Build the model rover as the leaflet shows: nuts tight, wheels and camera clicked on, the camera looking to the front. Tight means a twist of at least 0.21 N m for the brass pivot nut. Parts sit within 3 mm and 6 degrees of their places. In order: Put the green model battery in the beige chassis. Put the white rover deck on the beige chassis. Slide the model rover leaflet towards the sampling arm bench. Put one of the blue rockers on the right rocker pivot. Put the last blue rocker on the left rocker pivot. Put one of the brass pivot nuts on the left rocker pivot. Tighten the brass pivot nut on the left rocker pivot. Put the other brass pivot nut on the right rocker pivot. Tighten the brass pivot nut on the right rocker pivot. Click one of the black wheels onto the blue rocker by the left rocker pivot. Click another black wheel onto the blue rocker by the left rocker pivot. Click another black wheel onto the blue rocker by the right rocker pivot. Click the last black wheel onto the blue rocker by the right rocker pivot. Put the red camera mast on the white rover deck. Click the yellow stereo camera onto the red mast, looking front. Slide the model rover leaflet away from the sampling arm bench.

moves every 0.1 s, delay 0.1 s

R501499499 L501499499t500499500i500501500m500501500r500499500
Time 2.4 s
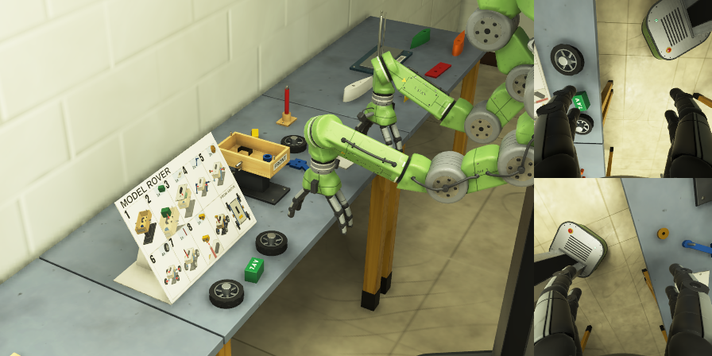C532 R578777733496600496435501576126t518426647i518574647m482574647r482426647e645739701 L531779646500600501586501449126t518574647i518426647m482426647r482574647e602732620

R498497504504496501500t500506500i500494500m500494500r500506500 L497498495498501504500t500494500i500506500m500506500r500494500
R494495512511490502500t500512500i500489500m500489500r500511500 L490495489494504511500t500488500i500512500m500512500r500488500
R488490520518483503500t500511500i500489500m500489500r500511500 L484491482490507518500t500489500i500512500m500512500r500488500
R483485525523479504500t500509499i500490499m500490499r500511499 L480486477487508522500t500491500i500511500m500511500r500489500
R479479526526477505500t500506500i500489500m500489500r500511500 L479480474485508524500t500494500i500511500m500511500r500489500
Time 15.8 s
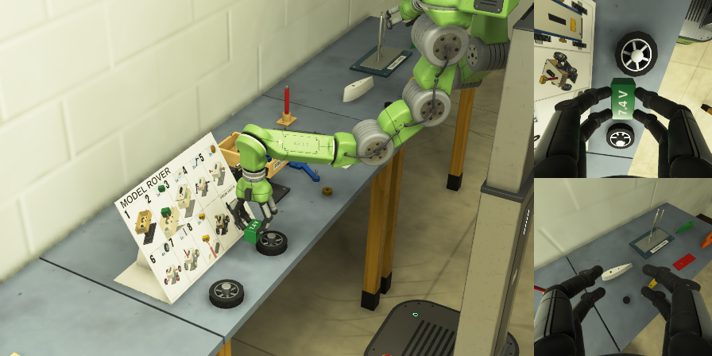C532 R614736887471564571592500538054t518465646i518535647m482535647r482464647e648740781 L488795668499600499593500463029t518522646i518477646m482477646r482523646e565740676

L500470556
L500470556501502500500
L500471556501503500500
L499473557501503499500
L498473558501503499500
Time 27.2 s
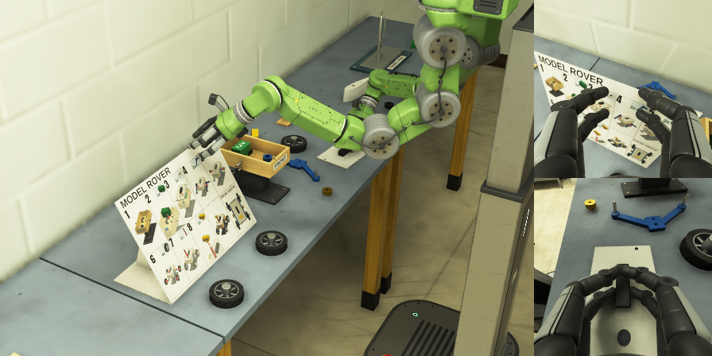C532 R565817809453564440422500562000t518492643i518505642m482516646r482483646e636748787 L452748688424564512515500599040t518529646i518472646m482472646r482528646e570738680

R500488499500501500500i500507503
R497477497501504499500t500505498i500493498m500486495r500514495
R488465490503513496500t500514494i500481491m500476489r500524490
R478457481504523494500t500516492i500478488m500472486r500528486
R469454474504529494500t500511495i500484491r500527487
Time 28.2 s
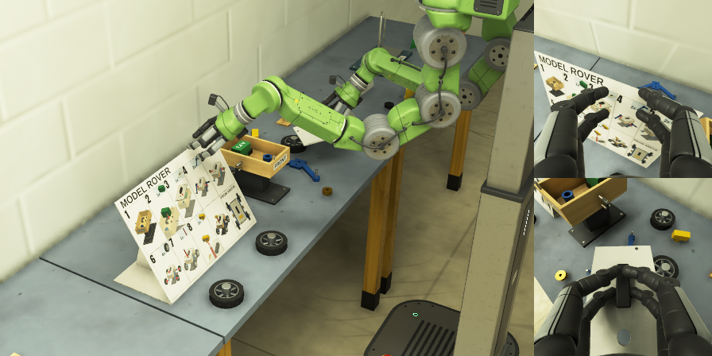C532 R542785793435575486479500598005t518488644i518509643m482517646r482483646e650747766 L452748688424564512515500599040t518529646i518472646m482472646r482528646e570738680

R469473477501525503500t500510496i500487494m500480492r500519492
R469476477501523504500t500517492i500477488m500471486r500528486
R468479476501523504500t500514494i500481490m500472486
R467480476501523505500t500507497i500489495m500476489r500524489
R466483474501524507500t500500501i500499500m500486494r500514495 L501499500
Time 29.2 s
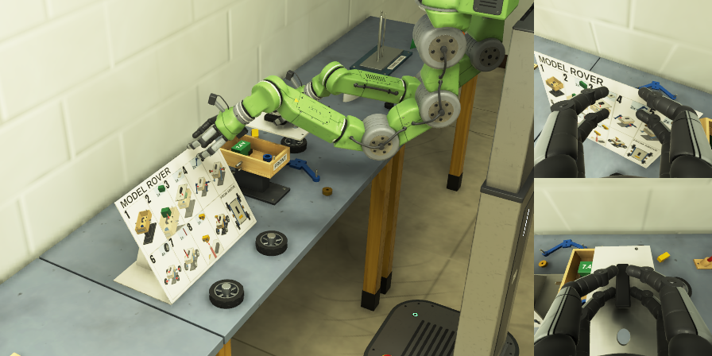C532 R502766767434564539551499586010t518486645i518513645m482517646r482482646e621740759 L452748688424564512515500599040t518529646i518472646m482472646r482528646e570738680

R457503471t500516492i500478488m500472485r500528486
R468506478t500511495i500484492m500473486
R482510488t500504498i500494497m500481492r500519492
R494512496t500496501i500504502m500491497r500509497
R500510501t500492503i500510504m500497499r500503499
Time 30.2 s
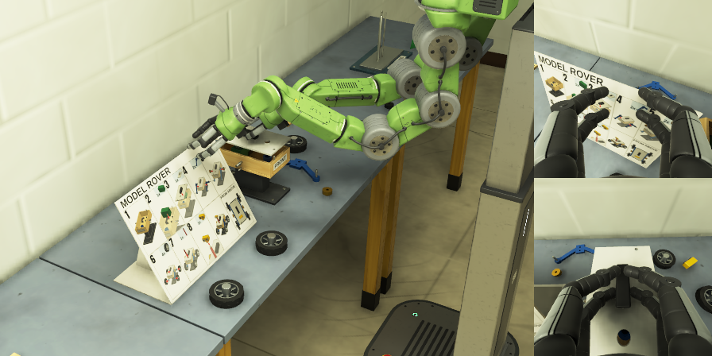C532 R483771755434564540551500586000t518492643i518506642m482516646r482483646e600729750 L452748688424564512515500599040t518529646i518472646m482472646r482528646e570738680

R502500501t500507496i500489495m500476489r500524489
R502502502t500500499i500499500m500486495r500514495
R502504502499500500500t500493502i500509504m500496499r500504499
R502505502t500493503i500510504m500497499r500503500
R502505502t500496502i500506502m500494498r500506498
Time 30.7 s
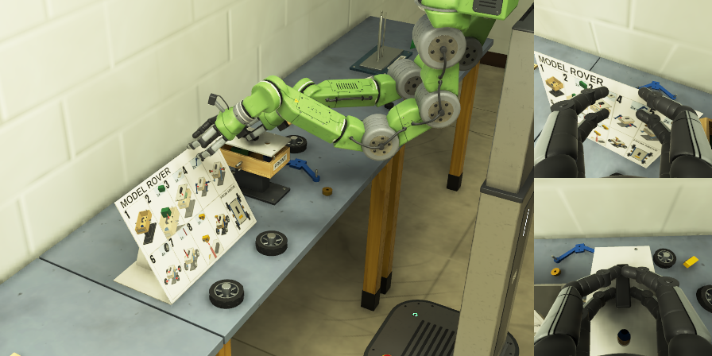C532 R484773755434564539551500586002t518489643i518508643m482517646r482483646e600730750 L452748688424564512515500599040t518529646i518472646m482472646r482528646e570738680

R502505501t500507497i500491495m500483493r500517493
R502504500t500516493i500478489m500473487r500528487
R502504500t500515493i500479489m500472486r500528486
R501504500t500509496i500488494m500474488r500525488
R501505500t500502499i500498499m500484493r500516494
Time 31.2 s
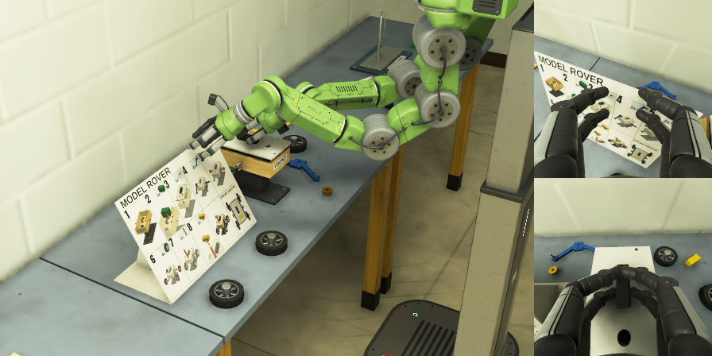C532 R484776755434564539551500586000t518493642i518504641m482516646r482484646e600730751 L452748688424564512515500599040t518529646i518472646m482472646r482528646e570738680

R502505500t500494502i500507503m500494498r500506498
R502505501t500492502i500510504m500497499r500503499
R502504501t500494502
R502504500t500503499i500497499m500488496r500512496
Rt500513495i500483492m500477490r500522490
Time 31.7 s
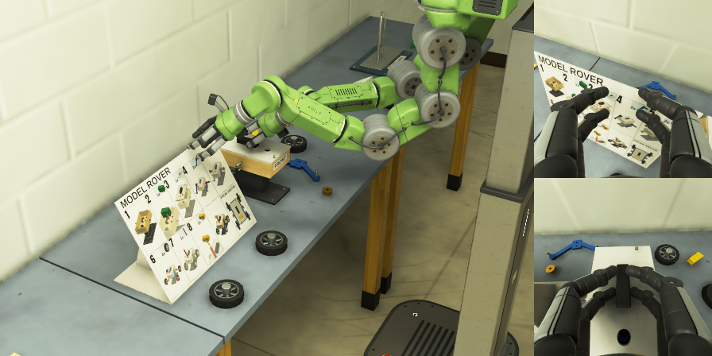C532 R484779755434564539551500586011t518486645i518513645m482517646r482483646e600731751 L452748688424564512515500599040t518529646i518472646m482472646r482528646e570738680

R502502500t500517492i500477488m500471486r500528486
Rt500512495i500483491
Rt500505497i500492496m500479490r500520491
Rt500499500i500499500m500485494r500514495
Rt500496501i500503501m500489496r500510496
R502500501t500489503i500513504m500498499r500501499
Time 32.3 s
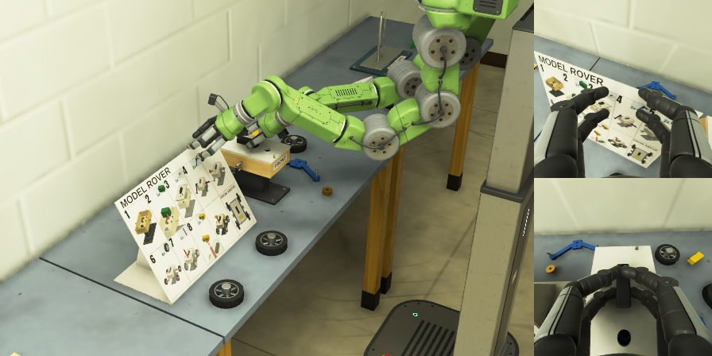C532 R484779755434564539551500586000t518492643i518505642m482516646r482484646e599731750 L452748688424564512515500599040t518529646i518472646m482472646r482528646e570738680

Rt500484504i500519505m500506501r500494501
Rt500486503i500518504m500507501r500493501
Ri500511502m500508501r500493501
Rt500498500m500507500
Ri500501500m500506500r500498500
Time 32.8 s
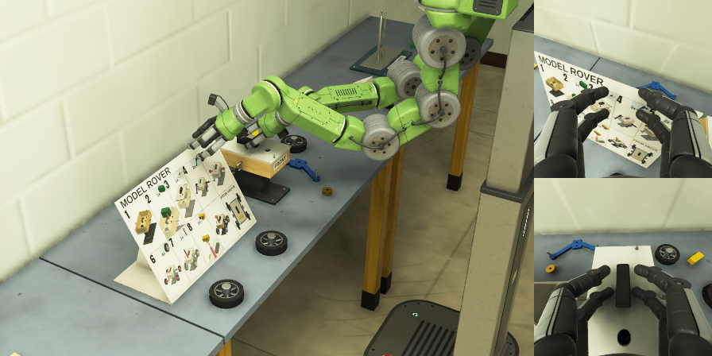C532 R484779755434564539551500586033t518475647i518524647m482522646r482477646e599731751 L452748688424564512515500599040t518529646i518472646m482472646r482528646e570738680

Rm500505500
R501499500m500503501 Lt500502500i500497500m500498500r500503500
R502491501t500501500i500499500 L506498499495506498500t500507500i500492500m500492500r500508500
R503482502 L513498497488514494500
R509474514m500498500 L520497495483522491500t500505500
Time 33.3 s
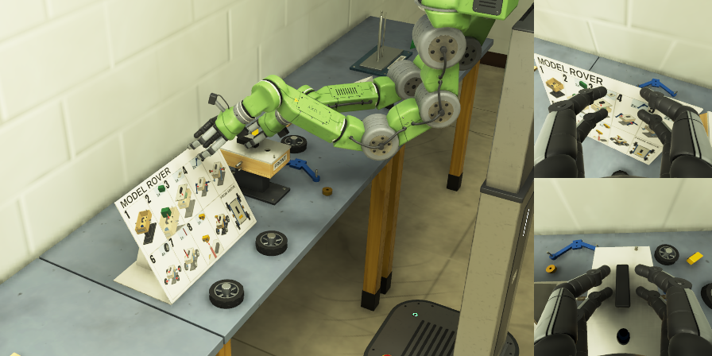C532 R484778755434565539551500586033t518476646i518524647m482527647r482476646e600731751 L453748688426566513521504598049t518533646i518468646m482468646r482532646e570738680

R517473528500501500500m500497500 L524496494480528489500
R525480542 L525496494480532489500e484489494
R529488550500502500500 L525496494481534489500
R531494554 L525496494483535489500
R530494554500502500500 L525497494485536489500
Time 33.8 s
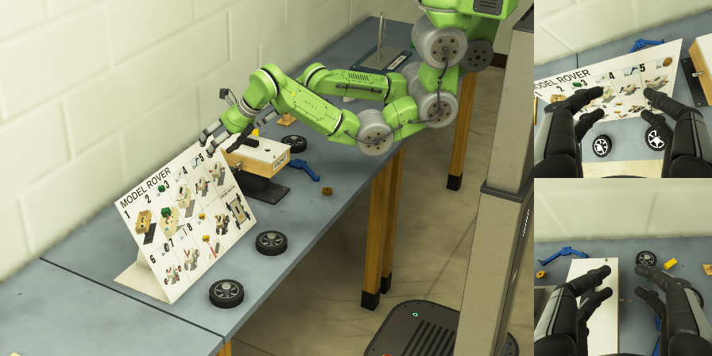C532 R494768773435565540552501585032t518476646i518524647m482525647r482476646e610735758 L465748685449583520569526568055t518536646i518464646m482464646r482536646e565733677

R531495553501503500500 L522498494487534490500
R531495553 L519498494490530492500
R531495553500502500500 L516498496494523494500
R531495553500502500500 L512498497496517495500
R531495553501502500500 L508498499498510497500
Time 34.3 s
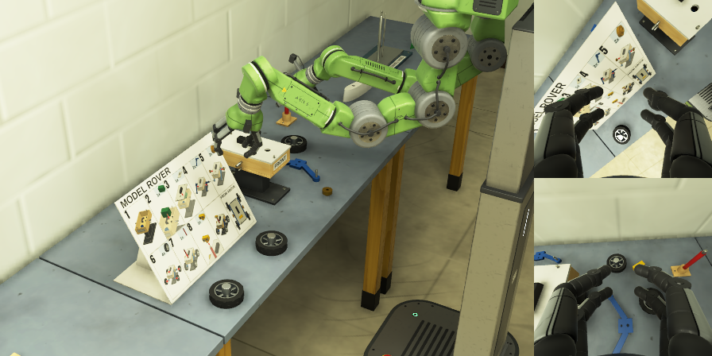C532 R510766801436565541555501584032t518476646i518524647m482525647r482476646e624740767 L475747682473593525595523520055t518536646i518464646m482464646r482536646e561726675

R531496554501503500500
R531495553
R531495553500502500500
R531495553500502500500
R531495553
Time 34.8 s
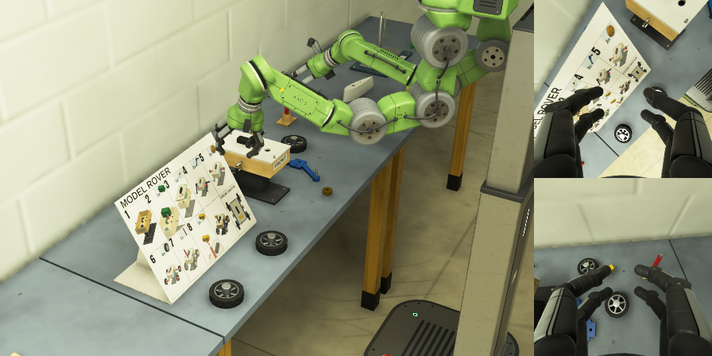C532 R525763829437565543557501582032t518476646i518524647m482525647r482476646e634741772 L477747682476594525597521514055t518536646i518464646m482464646r482536646e560724674

R531495552501502500500
R531495552501503500500
R528495548
R524496541500502500500
R519497531
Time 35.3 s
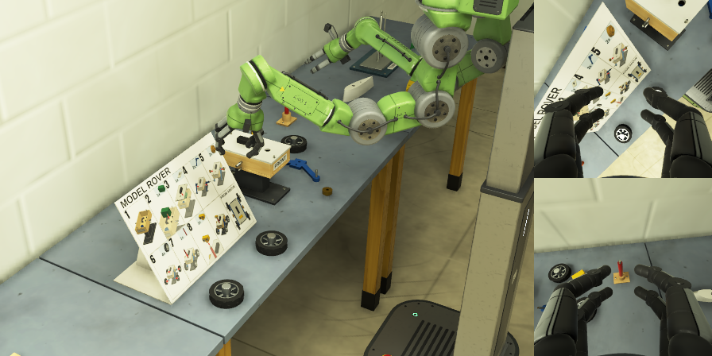C532 R540761855438564546560500580032t518476646i518524647m482525647r482476646e636741777 L477747682476594525597521514055t518536646i518464646m482464646r482536646e560724674

R515498522
R509498513
hold
hold
hold
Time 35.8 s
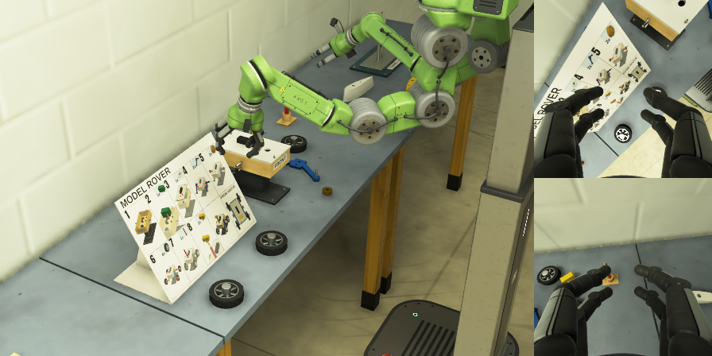C532 R545760863439564546560500580032t518476646i518524647m482525647r482476646e636740781 L477747682476594525597521514055t518536646i518464646m482464646r482536646e560724674

B502501500
B508505500
R501499500 B518511500
B528517500
B537523500
